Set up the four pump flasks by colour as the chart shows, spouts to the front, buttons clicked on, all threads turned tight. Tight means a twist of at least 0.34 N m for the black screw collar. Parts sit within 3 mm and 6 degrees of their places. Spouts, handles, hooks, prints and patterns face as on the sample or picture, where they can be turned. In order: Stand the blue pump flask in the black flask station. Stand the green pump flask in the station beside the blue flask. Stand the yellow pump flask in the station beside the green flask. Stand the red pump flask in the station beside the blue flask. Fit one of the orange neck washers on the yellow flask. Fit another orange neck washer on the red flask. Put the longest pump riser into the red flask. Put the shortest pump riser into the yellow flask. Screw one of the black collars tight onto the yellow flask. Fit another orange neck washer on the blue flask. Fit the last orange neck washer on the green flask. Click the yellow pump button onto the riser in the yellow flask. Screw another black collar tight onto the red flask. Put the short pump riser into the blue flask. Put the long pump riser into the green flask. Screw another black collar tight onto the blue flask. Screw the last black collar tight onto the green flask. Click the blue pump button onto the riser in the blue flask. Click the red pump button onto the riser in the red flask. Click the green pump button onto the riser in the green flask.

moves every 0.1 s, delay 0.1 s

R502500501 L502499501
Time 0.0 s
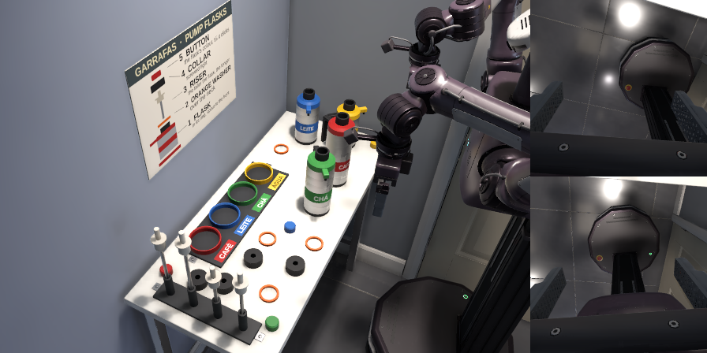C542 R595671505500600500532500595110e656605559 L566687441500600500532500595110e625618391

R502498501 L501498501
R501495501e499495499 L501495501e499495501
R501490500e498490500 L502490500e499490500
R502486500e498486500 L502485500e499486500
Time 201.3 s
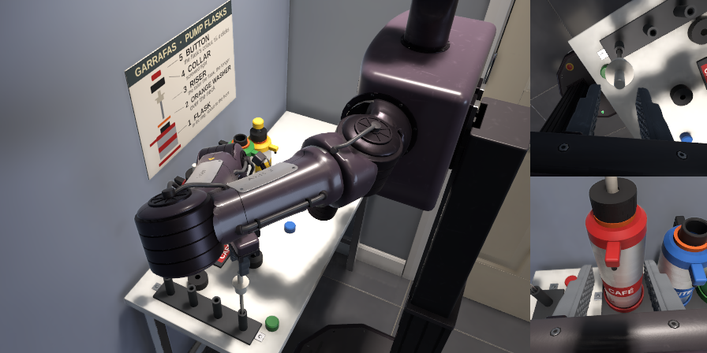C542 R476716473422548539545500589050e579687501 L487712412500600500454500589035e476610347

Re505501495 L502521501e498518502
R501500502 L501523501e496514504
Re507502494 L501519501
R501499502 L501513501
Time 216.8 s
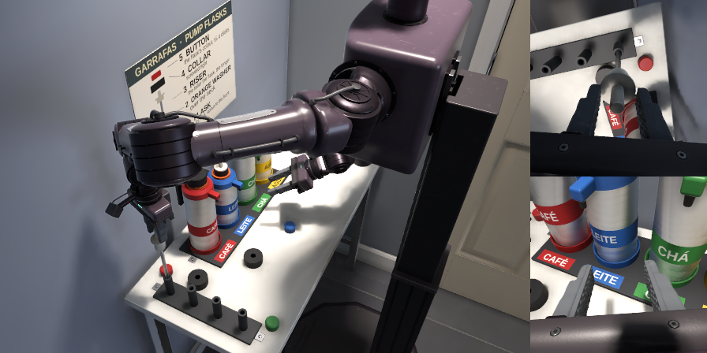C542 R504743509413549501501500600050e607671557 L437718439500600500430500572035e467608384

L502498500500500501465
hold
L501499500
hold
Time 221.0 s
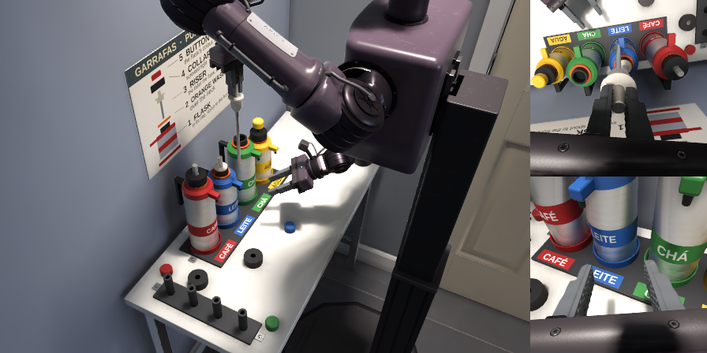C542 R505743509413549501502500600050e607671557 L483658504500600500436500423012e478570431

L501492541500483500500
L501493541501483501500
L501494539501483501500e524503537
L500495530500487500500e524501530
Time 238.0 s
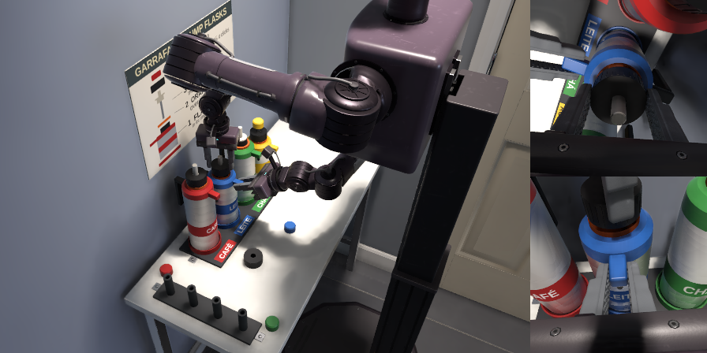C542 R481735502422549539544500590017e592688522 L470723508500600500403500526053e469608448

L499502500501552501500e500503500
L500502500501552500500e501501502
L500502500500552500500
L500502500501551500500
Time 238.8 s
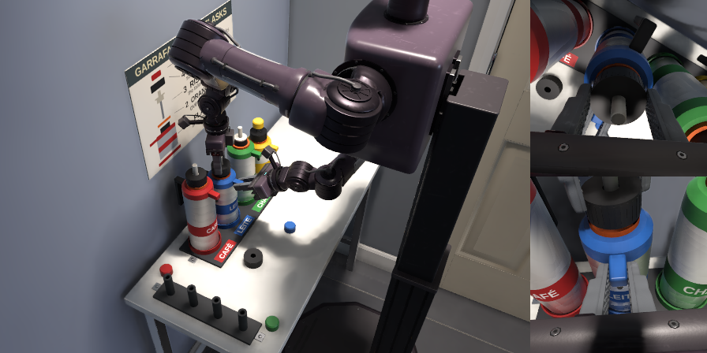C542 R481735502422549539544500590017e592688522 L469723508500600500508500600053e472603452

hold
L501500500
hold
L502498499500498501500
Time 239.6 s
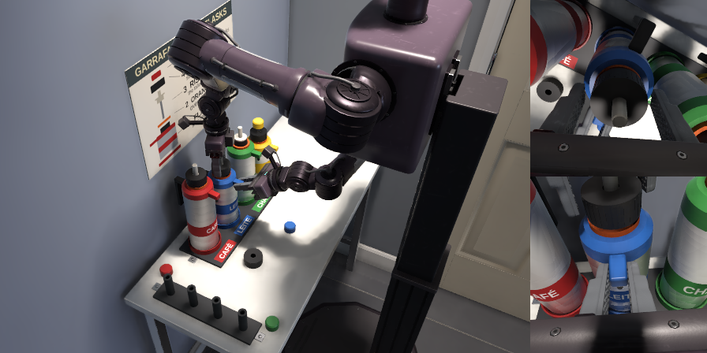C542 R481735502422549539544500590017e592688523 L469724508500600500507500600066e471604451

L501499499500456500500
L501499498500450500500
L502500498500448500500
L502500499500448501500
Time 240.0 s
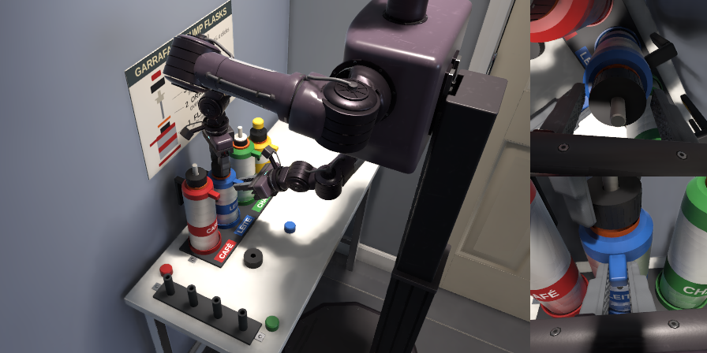C542 R481735502422549539544500590017e592688523 L469724508500600500446500584066e469609448

L502499499500448501500
L502499499500448500500
L502499499500448500500
L502500499500448500500
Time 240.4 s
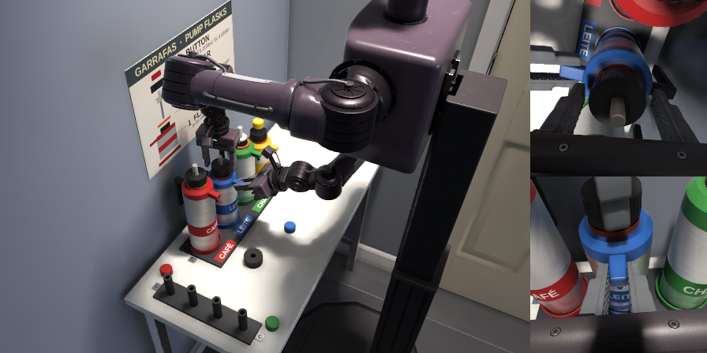C542 R481735502422549539544500590017e592688522 L469724508500600500402500520066e467617444

L502500499500448500500
L502499500500448500500
L502499500500448501500
L502500500500448501500
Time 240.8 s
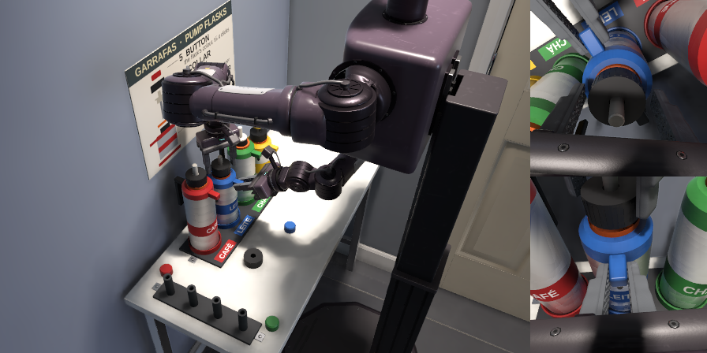C542 R481735502422549539544500590017e592688522 L470724508500600500417500444066e466624441

L502500501500448500500
L502499501500449500500
L502499500500456500500e501503501
L501499500500466500500e500496503
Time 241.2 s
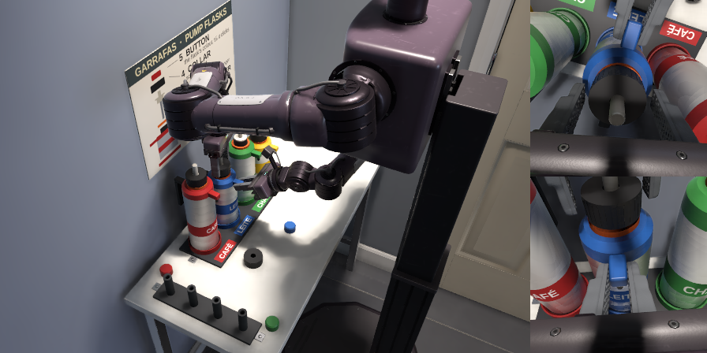C542 R481735502422549539544500590017e592688522 L470724508500600500482500402066e467630439

L501499500500481500500
hold
hold
hold
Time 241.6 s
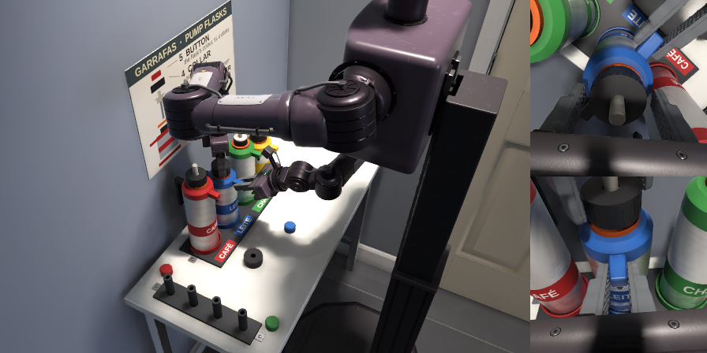C542 R481735502422549539545500590017e592688522 L470724508500600500514500401066e467629439

hold
hold
L502499500
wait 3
L501500499500500500460
L501500499500500500460
L501499499500500501460
hold
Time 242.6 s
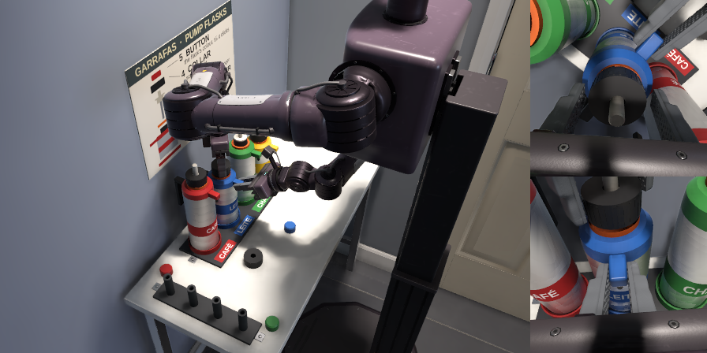C542 R481735502422549539545500590017e592688522 L470724508500600500514500401066e467629439

hold
L501500499500500500460
L501500499500500500490
L501500499500500500490
L501500499500504500490
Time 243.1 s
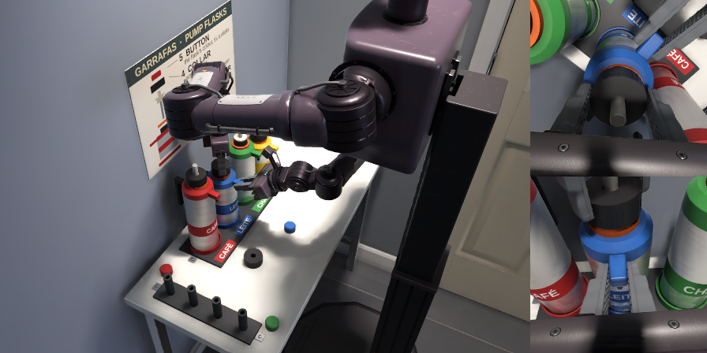C542 R481735502422549539544500590017e592688523 L470724508500600500514500401054e467629439

L501500499500510500500
L501500499500520500500
L501500499500531500500
L501500498500540500500
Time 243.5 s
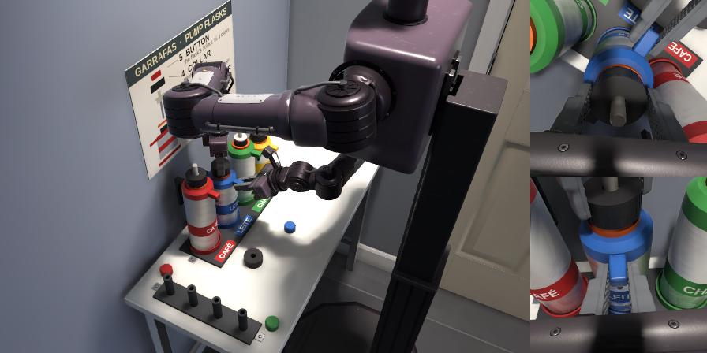C542 R481735502422549539544500590017e592688523 L470724508500600500497500400054e466628440

L501500498500547500500
L501500498500551500500
L500500498500552500500e501482509
L500500498499552500500
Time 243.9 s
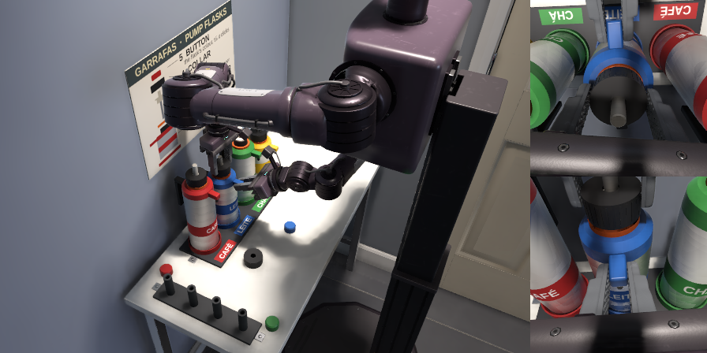C542 R481735502422549539544500590017e592688523 L470724508500600501434500424054e466624441

L500500499499553500500
L500500499500553500500
L500500499500552500500
L500500499499552500500
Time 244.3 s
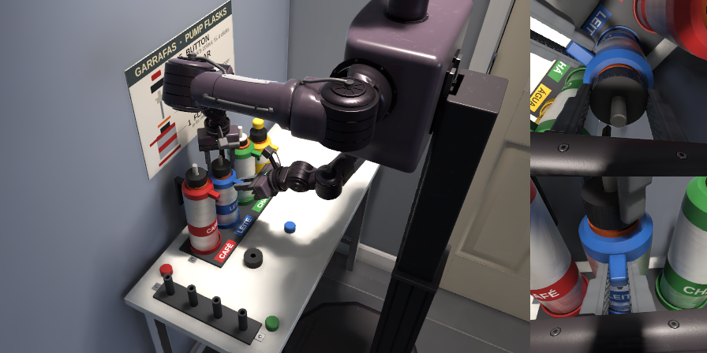C542 R481735502422549539544500590017e592688522 L470724508500600501400500495054e467616444

L500500499500552500500
L500500499500552500500
L500500500499553501500e505493509
L500500500500553501500
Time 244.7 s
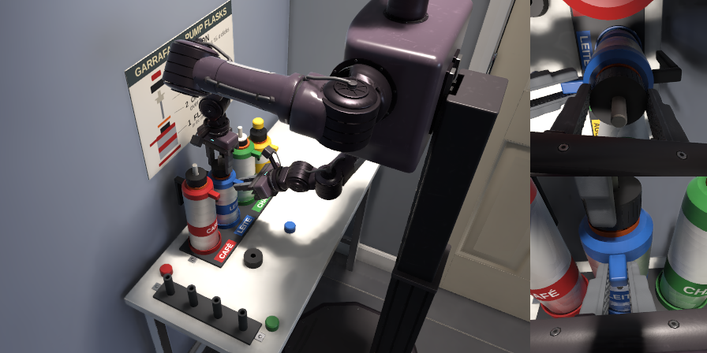C542 R481735502422549539544500590017e592688522 L470724508500600500426500568054e469609447

L500500500500552501500
L500500500500548501500
L501499500500539501500
L501499500500526501512
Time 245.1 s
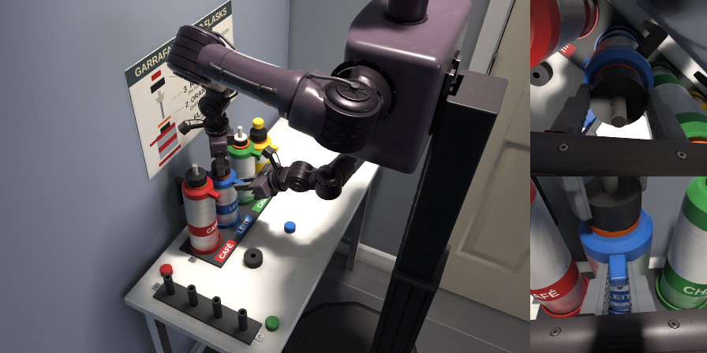C542 R481735502422549539544500590017e592688523 L469724508500600500495500600054e471605451

L501499500500512501500
hold
L500499499
hold
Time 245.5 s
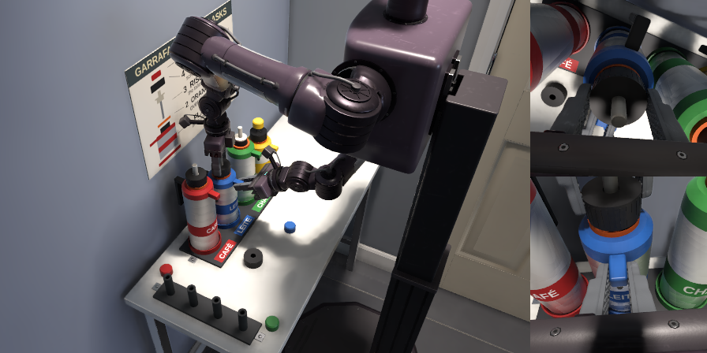C542 R481735502422549539544500590017e592688523 L469724508500600500519500598054e472603453

hold
L502499500500496500500
L502500499500489500500
L501500499500479500500
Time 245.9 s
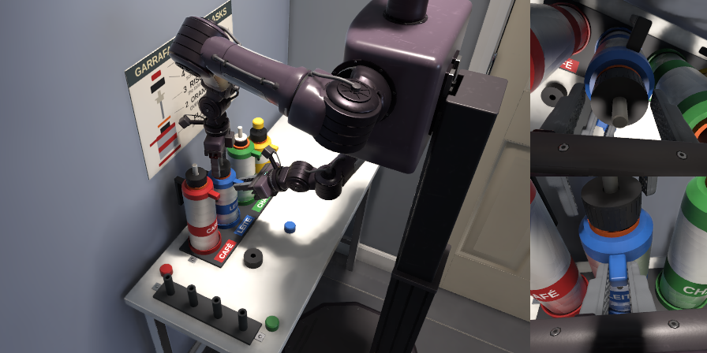C542 R481735502422549539544500590017e592688523 L469724508500600500516500599066e472603453

L501499499500469500500
L501499499500461500500
L501500499500455500500
L501499499500451501500
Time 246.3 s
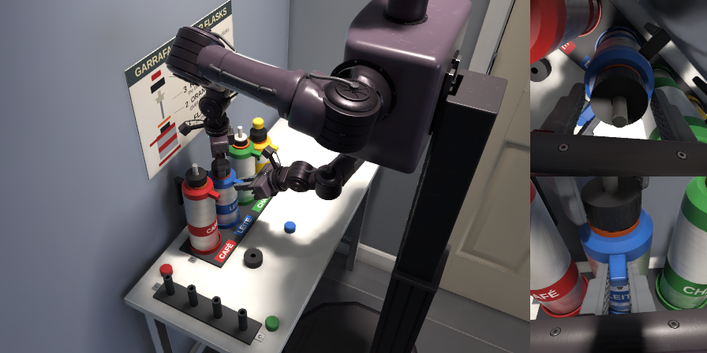C542 R481735502422549539544500590017e592688522 L469724508500600500472500596066e470607450

L502499498500450501500
L502499498501450500500
L502500499501450500500
L502500499500450500500
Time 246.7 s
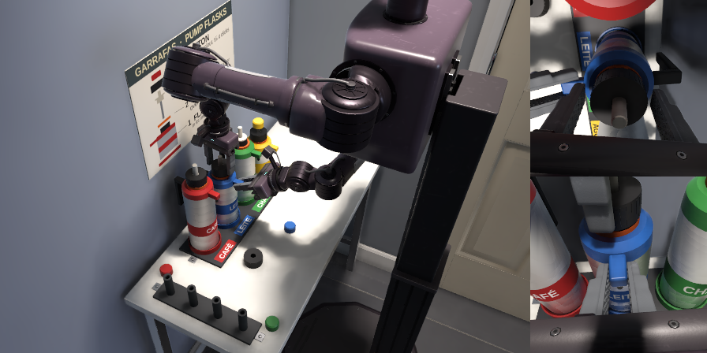C542 R481735502422549539544500590017e592688522 L470724508500600500414500551066e467613445

L502499500500451500500
L502499500500451500500
L502500500500450500500
L502500500500450500500
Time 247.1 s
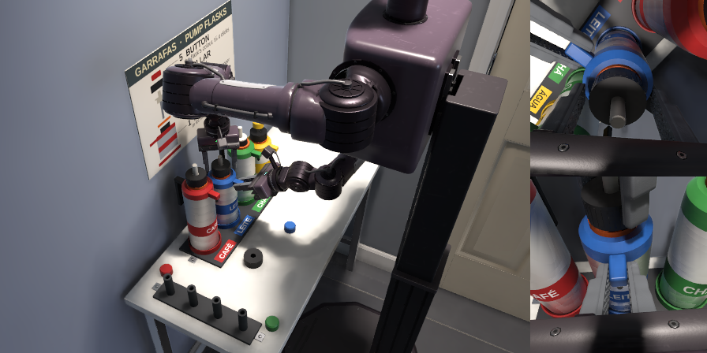C542 R481735502422549539545500590017e592688522 L470724508500600500403500477066e466620442

L502499500500450500500
L502499500500450500500
L502499500500450500500
L502500500500450501500
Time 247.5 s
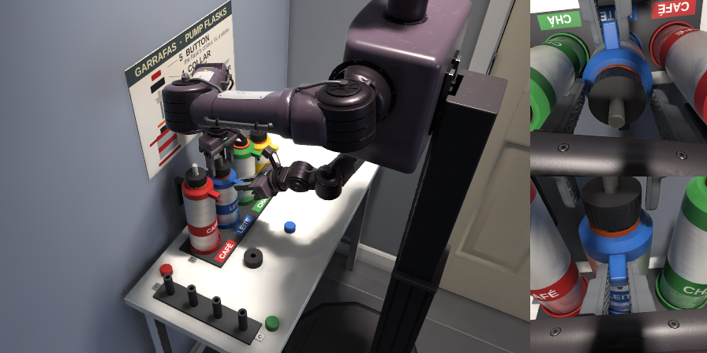C542 R481735502422549539545500590017e592688522 L470724508500600500438500422066e466627440

L502500501500450501500e502506502
L501499501500450500500e501500504
L501499501500450500500e501499503
L501499500500454500500e501500504
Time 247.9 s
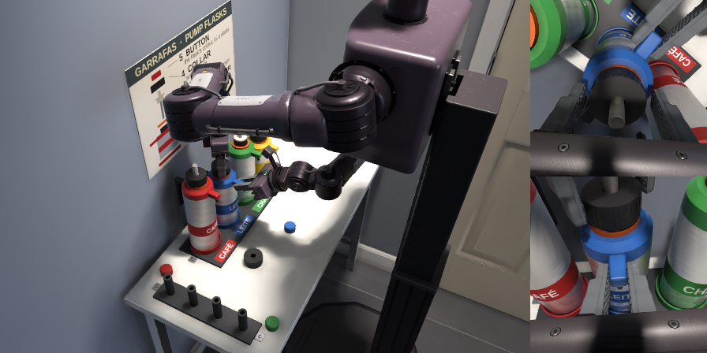C542 R481735502422549539545500590017e592688522 L470724508500600500519500402066e467630439

L501499500500461500500
L501499500500474500500
L501500499500489500500
hold
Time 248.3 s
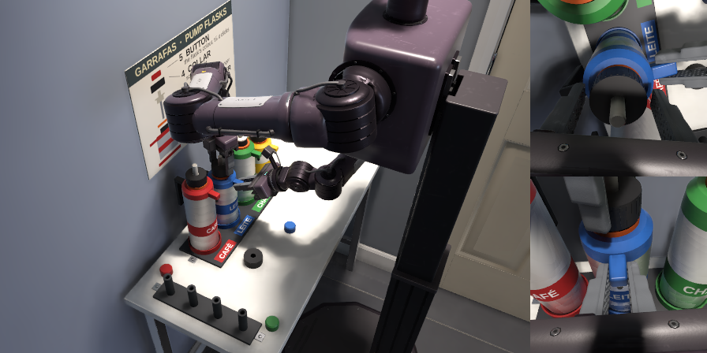C542 R481735502422549539545500590017e592688522 L470724509500600500567500426066e467631439

L501499500500500500500
hold
L501499500500500500460
L501499499500500500460
L501499499500500500460
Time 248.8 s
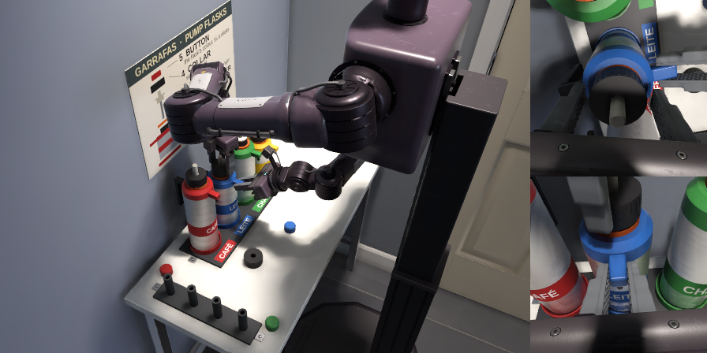C542 R481735502422549539545500590017e592688522 L470724509500600500571500430066e467631439

L501499500500500500460
L502499500500500500490
L502499499500500500490
L502499499500504500490
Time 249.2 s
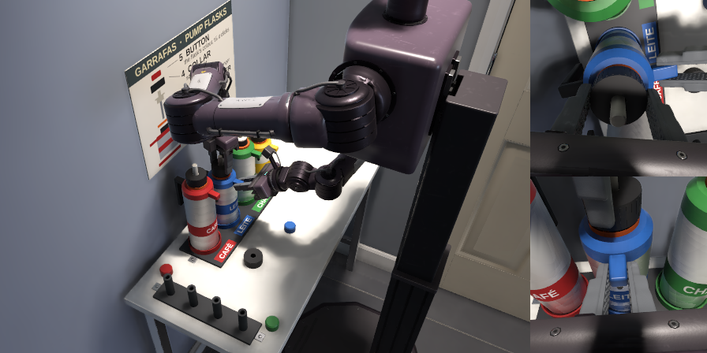C542 R481735502422549539545500590017e592688523 L470724509500600500571500430053e467631439

L502499499500511500500
L502499499500521500500
L502499499500531500500
L502499499500538500500e499487504
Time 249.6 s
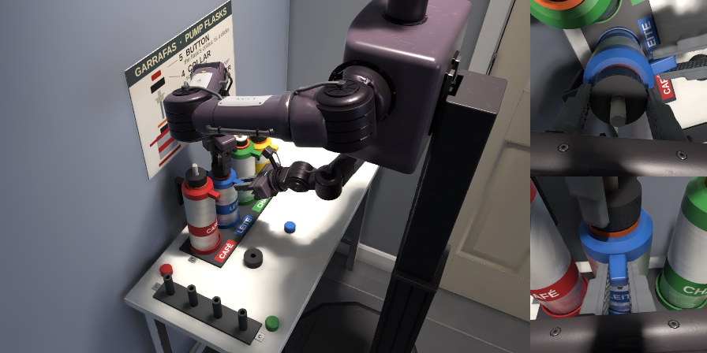C542 R481735502422549539545500590017e592688522 L470724508500600500553500415053e467630439

L502499499500543500500
L502499498500545500500
L502499498500546500500
L501499498500546500500
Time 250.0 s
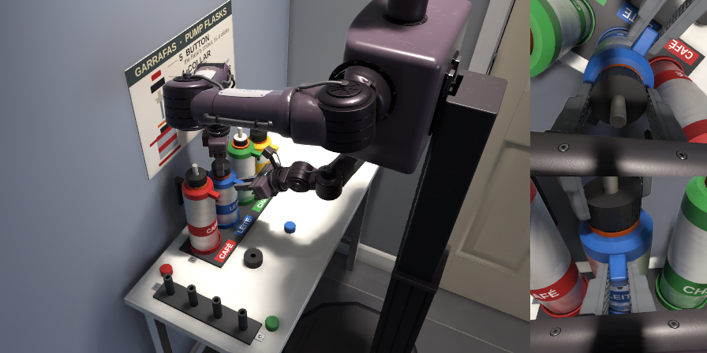C542 R481735502422549539544500590017e592688522 L470724508500600500490500401053e466625441

L501499498500546500500
L501499498500545500500
L501499498500545500500e502484506
L501499498500546500500
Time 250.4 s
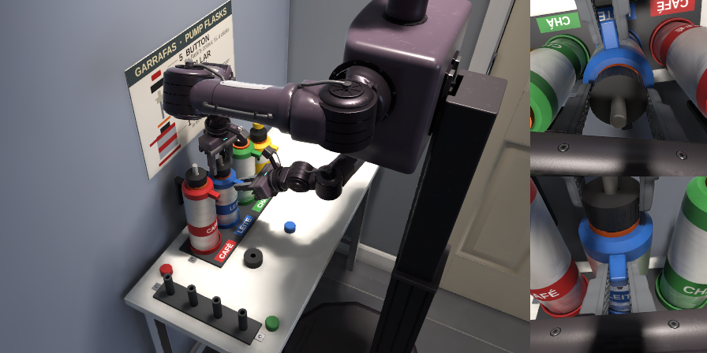C542 R481735502422549539544500590017e592688522 L470724508500600500428500430053e466620442

L501499498500546500500
L500499498500546500500
L500499498500545500500
L500499498500543500500
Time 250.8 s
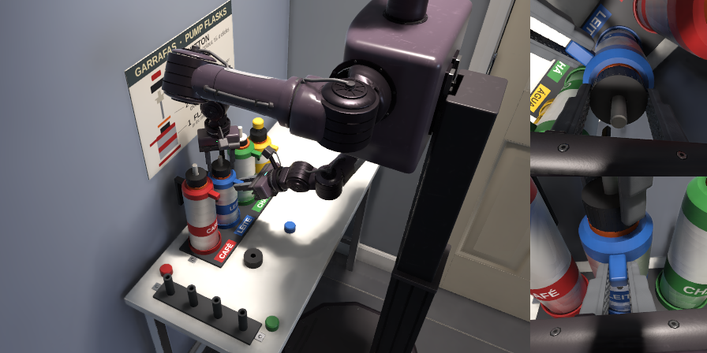C542 R481735502422549539544500590017e592688522 L470724508500600500400500493053e468614445

L500499499500539500500
L500499499500531500500
L500499499500523500500e502499503
L500499498500519500500
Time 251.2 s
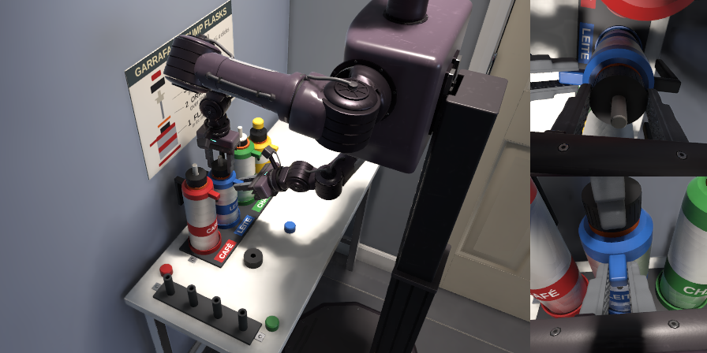C542 R481735502422549538544500590017e592688523 L470725508500600500409500541053e469609448

L500499498500517500500
L500499499500517500500e501501502
L500500499500517500500e499506499
L500500498500518501500
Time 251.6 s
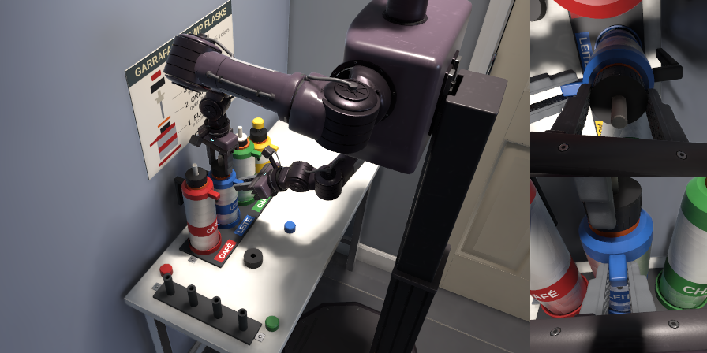C542 R481735502422549539545500589017e592688522 L470725508500600500425500566053e469608449

L500500498500520501500e500504500
L501501499500517500500
L500501498500511500500
L501501498
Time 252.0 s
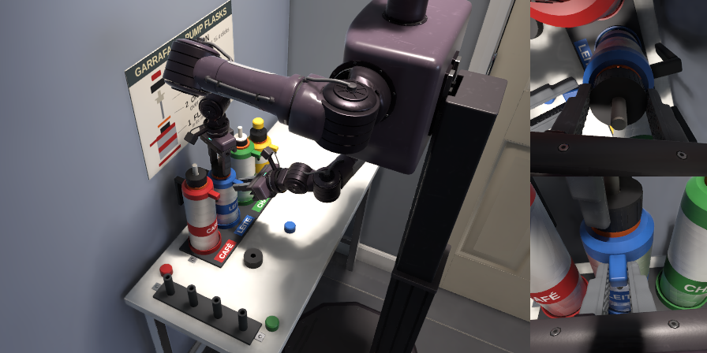C542 R481735502423549541547501588017e591689520 L469725508501600500437500578053e469610448

hold
hold
L501501498500507501516
hold
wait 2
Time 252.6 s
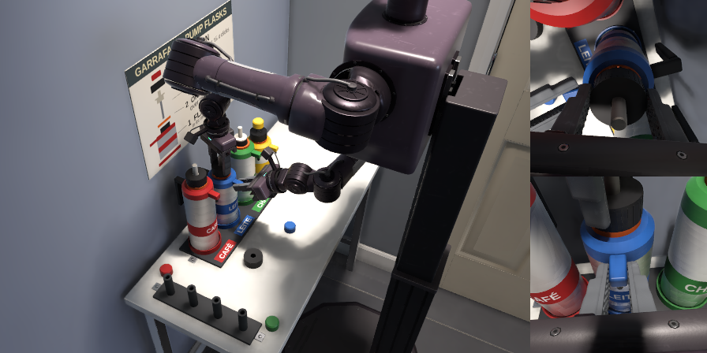C542 R481735502423548541547501588017e591689520 L470725508500600500438500578053e469610448

hold
hold
R501500500501500500533
hold
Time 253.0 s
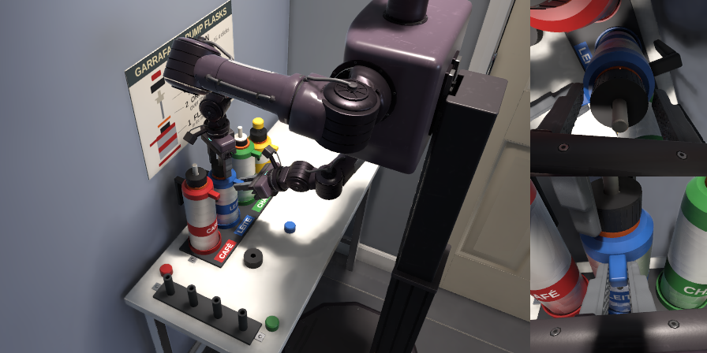C542 R481735502421548538544501590017e592688523 L469725508500600500442500581069e469610448

hold
hold
L501499500
hold
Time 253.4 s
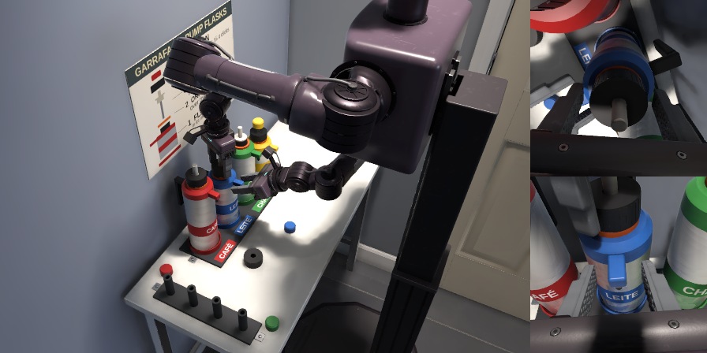C542 R481735503422548539544500590050e592688523 L469725508500600500442500582069e469610448

hold
R501499499
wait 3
R508494496 L501499499500493500500
R516490492 L501499499500484500500
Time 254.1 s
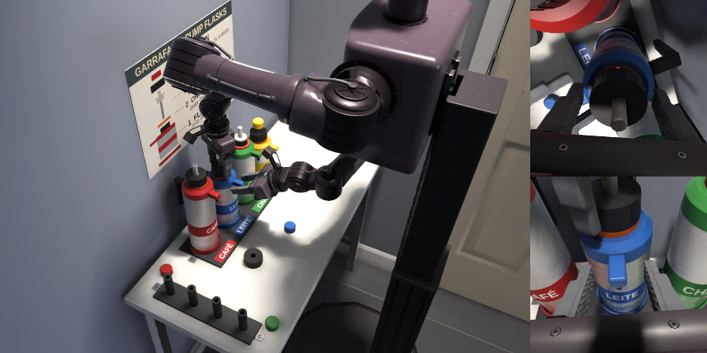C542 R482735502422548539545500590050e592688522 L469725508500600500441500581069e469610448

R522488492 L501499499500474500500
R524487496500499500500 L502499499500465500500
R527489509500497500500 L502500498500458500500
R530491522500494500500e526487540 L501500499500454500500
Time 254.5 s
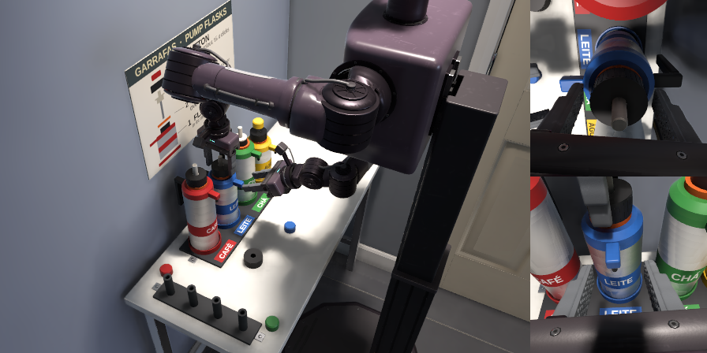C542 R491730500421549538543500590050e598688523 L470725508500600500412500547069e468613446

R534492529500493500500e529479550 L501500500500452500500
R534491530500493500500e528473549 L502500501500453500500
R528493523500494501500e522475539 L502499500500453500500
R520495515500496501500 L502499499500452500500
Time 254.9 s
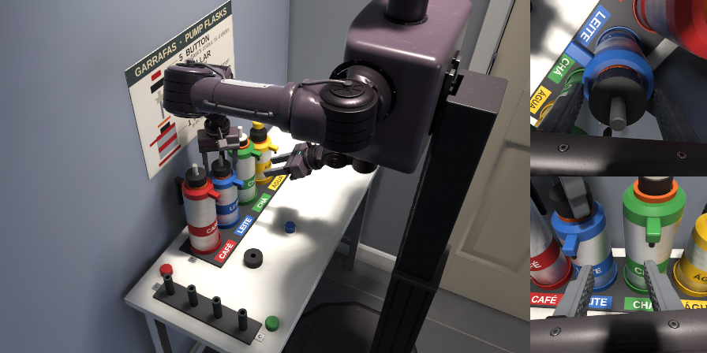C542 R505726513418549529534500594050e611679543 L470725508500600500403500477069e466619443

R510497507 L501499498500452500500
L501499498500452500500
L501500499500452500500
L501500499500453500500
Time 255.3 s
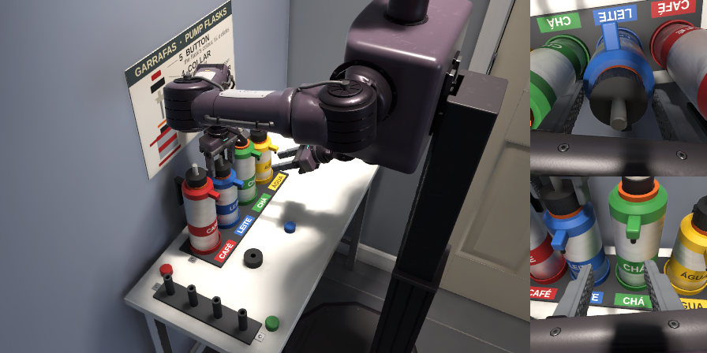C542 R509725516417548527531501595050e615674550 L470725508500600500443500418069e466626440

L501500500500453500500
L501499500500452501500
L501499500500452500500e502504503
L501499500500453500500e501499503
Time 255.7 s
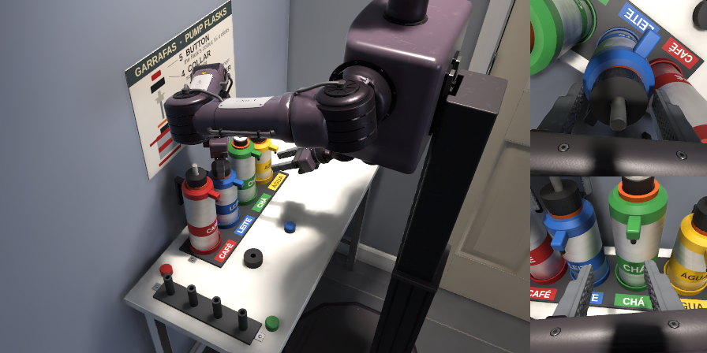C542 R509725516417548527532500595050e615674550 L471725508500600500512500401069e467632439

L500499500500459500500
L500498499500468500500e500496503
L500489499500481500500e498484504
L501479499e496476502
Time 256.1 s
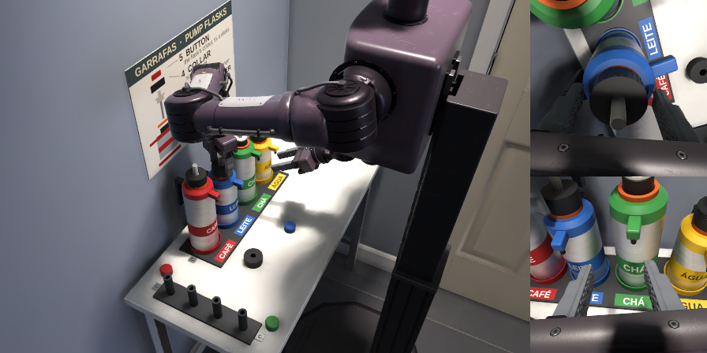C542 R509725516417548527532500595050e615674550 L470724509500600500563500422069e467631439

L502470498500499500500e495470499
L504466494500498500500e495467499
L512471483500494500500e494466489
L521482471500490500500e493475480
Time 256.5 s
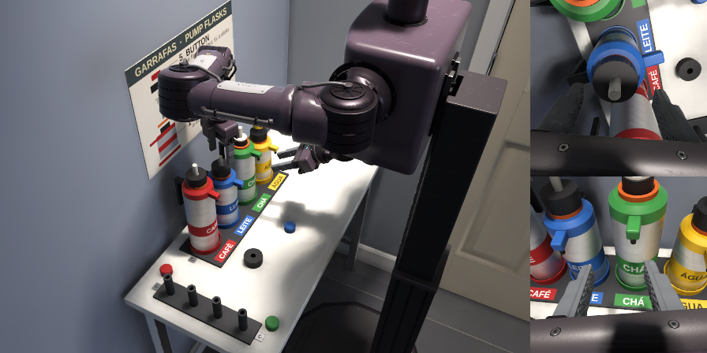C542 R509725516417548527532500595050e615674550 L471713508500600500566500425069e465619439

L528499463500487500500e493493476
L530514462500485500500
L528526466500484500500
L525535472500483500500
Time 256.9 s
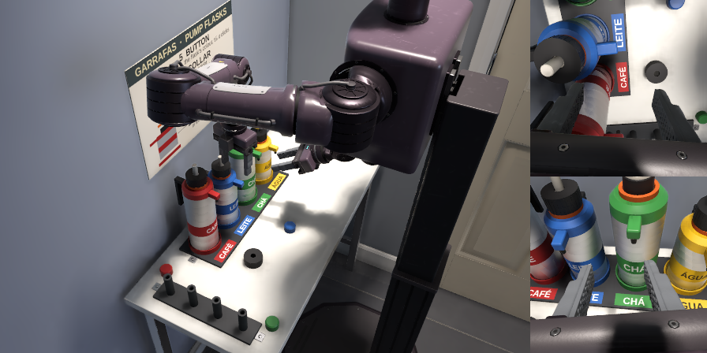C542 R509725516417548527532500595050e615674550 L484713492499600500581501441069e462614429

L522541476500483499500
L519543478500483499500
R501499499 L514545478500483500500
L511546478500483500500
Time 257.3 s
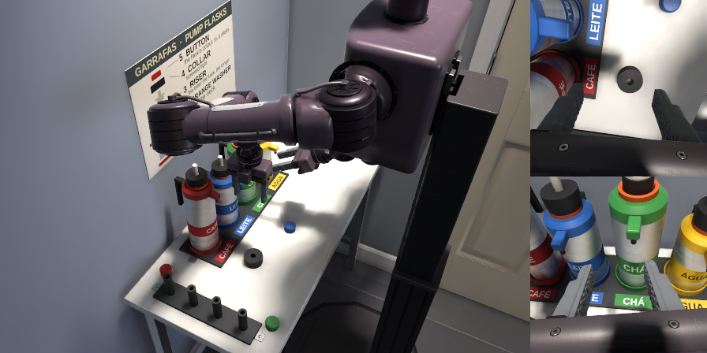C542 R509725516417548527532500595050e615674550 L492732482500600500593500464069e462627424

L507546478500483500500
L503547478500484500500
L499546479500486500500
L496544481500487500500
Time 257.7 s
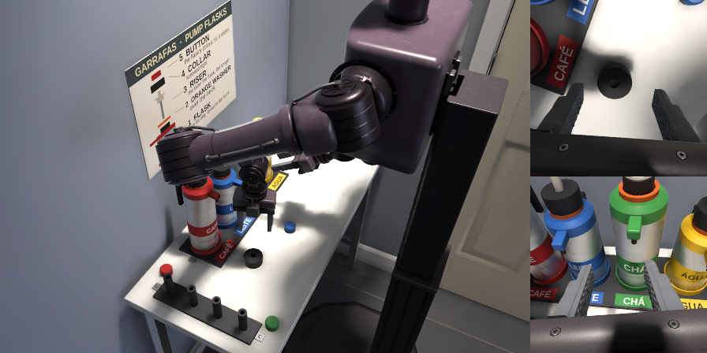C542 R509725516417548527532500595050e615674550 L495753472500600500599500489069e465640418

L496534485501490501500
L497523489501493501500e504509496
L499511494
hold
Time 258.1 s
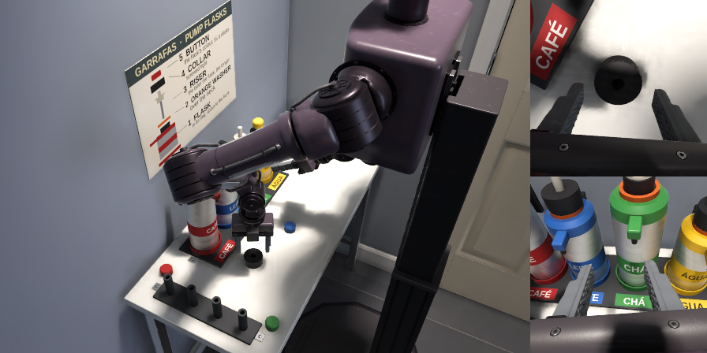C542 R509725516417548527532500595050e615674550 L493766466500600500600500503069e468648414

hold
L501499500500500500500
hold
hold
R501500499
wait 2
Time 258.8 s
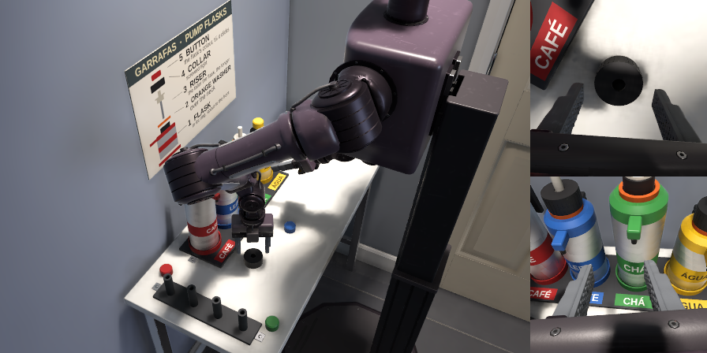C542 R509726516417548528532500595050e615674550 L493766467500600500600500503069e468648414

hold
L501505501
L501511501
L501514501
R501499499 L500514500
